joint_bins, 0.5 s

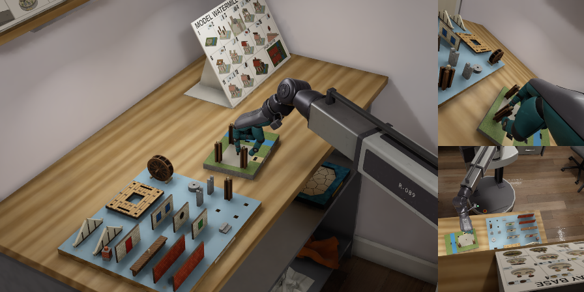R joints 43 92 152 26 -61 -40, 636 -428 926, 6 2 -100, 99 -15 6, 4, tips 15 31 121, 16 68 122, 7 33 76, -8 29 69, -17 31 59. Torso joints 592. Base. Camera 336 1049 1954, 20 -80 -56, -97 -24 -2

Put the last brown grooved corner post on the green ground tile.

128 134 129 127 123 131 21 128 128 128 128 128 128 127 130 135 128 129 131 128 129 132 128 128 128 128
